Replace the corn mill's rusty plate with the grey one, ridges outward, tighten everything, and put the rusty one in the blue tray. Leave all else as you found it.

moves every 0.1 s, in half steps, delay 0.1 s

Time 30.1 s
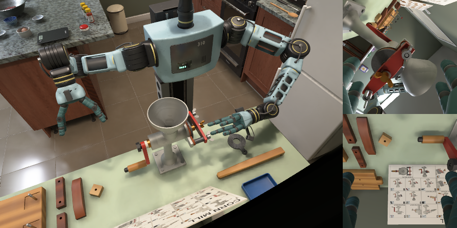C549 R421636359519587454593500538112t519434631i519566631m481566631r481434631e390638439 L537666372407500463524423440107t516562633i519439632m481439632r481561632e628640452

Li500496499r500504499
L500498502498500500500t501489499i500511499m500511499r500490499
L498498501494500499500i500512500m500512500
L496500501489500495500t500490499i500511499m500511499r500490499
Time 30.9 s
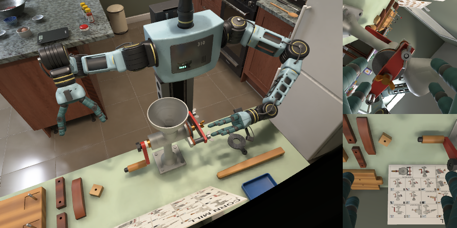C549 R421636359519587454593500538112t519434631i519566631m481566631r481434631e390638439 L536666371407500463521418446079t519546631i519451631m481452631r481549631e627641452

L488500497472500489500t500485484i500516483m500516483r500484483
L488500497472500489500t500489488i500514485m500513486r500486485
L486500497472500489500t500492493i500510489m500510490r500490489
L486500497472500489500t500497497i500509493m500508494r500492493
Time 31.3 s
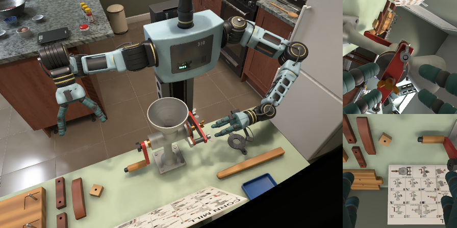C549 R421636359519587454593500538112t519434631i519566631m481566631r481434631e390638439 L534667370407500463515409460040t519527612i519471614m481471613r481529614e626643451

L486500498471500491500t500497498i500502497m500502497r500498497
L488500499471500491500t500497499i500503498m500503499r500497498
L488498497473500491500t500499499i500500499m500501499r500499499
L488500497474500489500t500497499i500505498m500506498r500495498
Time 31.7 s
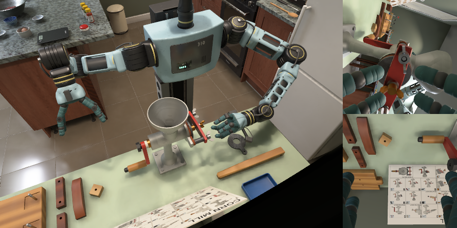C549 R420636359519587454593500538112t519434631i519566631m481566631r481434631e390638439 L532667369407500464510404475031t519523609i519476609m481476609r481524609e625645450

L486500497472500489500t500499499i500502499m500502499r500498499
L486500498472500489500t500496499i500505498m500505498r500495498
L486500498472500489500t500501501i500500501m500499501r500500501e494506492
L488500499473498491500i500499501r500501501e494506492
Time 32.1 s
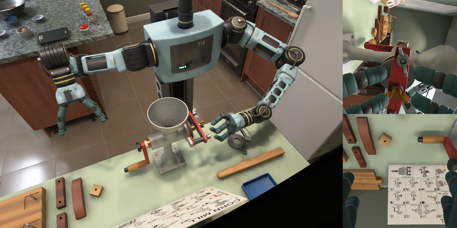C549 R420636359519587454593500538112t519434631i519566631m481566631r481434631e390638439 L529667368407500464504401489024t519520608i519480608m481480608r481520608e624647449

L486500497477498492500e492508492
L484500496483500494500
L483498496489500495500
L483498496
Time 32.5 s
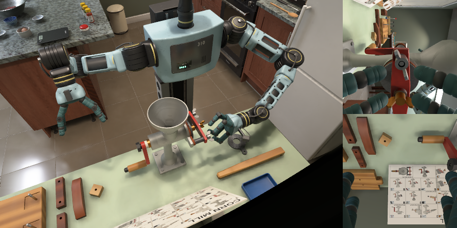C549 R421636359519587454593500538112t519434631i519566631m481566631r481434631e390638439 L528667368407500463500400500028t519522609i519478609m481479609r481522609e623648448

L484500496
L484500496
L486500497
L490498498
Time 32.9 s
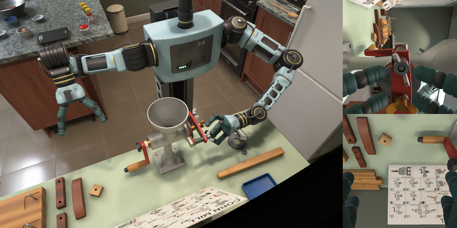C549 R420636359519587454593500538112t519434631i519566631m481566631r481434631e390638439 L525667367407500463499400502028t519522609i519478609m481478609r481522609e621649446

L492498500
L494498500
L494498500
Lt500495500i500505500m500505500r500495500
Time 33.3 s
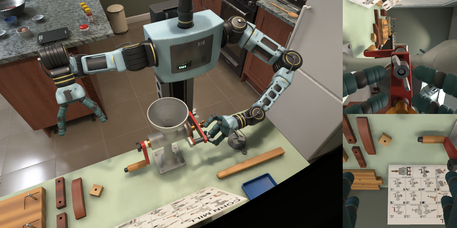C549 R420636359519587454593500538112t519434631i519566631m481566631r481434631e390638439 L523667366407500463499400502028t519522609i519478609m481478609r481522609e621649445

hold
Lt500495500i500505500m500505500
Lt500495500i500505500m500505500r500495500
Lt500495500i500505500m500505500r500495500
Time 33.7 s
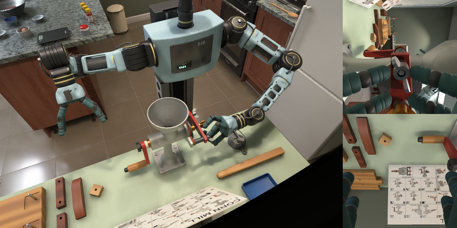C549 R420636359519587454593500538112t519434631i519566631m481566631r481434631e390638439 L522667366407500463499400502018t519517609i519483609m481483609r481517609e620649444

Lt500500499i500505500m500505500
Lt500501499i500505500m500505500r500495500
Li500499500m500505500r500495500
Lm500505500
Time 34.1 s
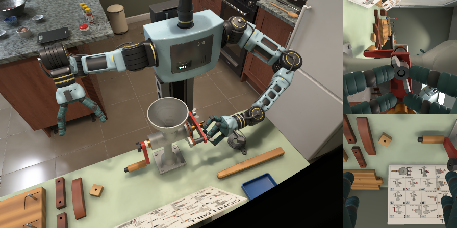C549 R420636359519587454593500538112t519434631i519566631m481566631r481434631e390638439 L522667366407500463499400502013t519517609i519487609m481489609r481512609e620649444

Lm500505500r500495500
Lm500505500r500495500
Li500501500m500501500r500497500
Lt500497499i500504498m500503498r500498498
Lt500495497i500508495m500506494r500495495
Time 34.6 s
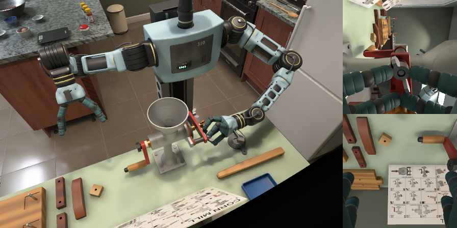C549 R420636359519587454593500538112t519434631i519566631m481566631r481434631e390638439 L522667366407500463499400502014t519516609i519486609m481494610r481507609e620649444

Lt500494496i500510494m500509493r500492493
Lm500508493r500493494
L501496502522500510500t500494496m500508494r500492494
L504488501563500526500t500494497
L504482499603500541500
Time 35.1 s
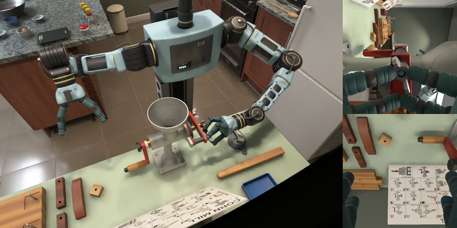C549 R420636359519587454593500538112t519434631i519566631m481566631r481434631e390638439 L522667366407500463501400497010t519515608i519488608m481495608r481506608e620649444

L505478495627500551500e505448481
L506480491639500554500e502440476
L510482486643500555500e498440475
L510486484643500555500e494440474
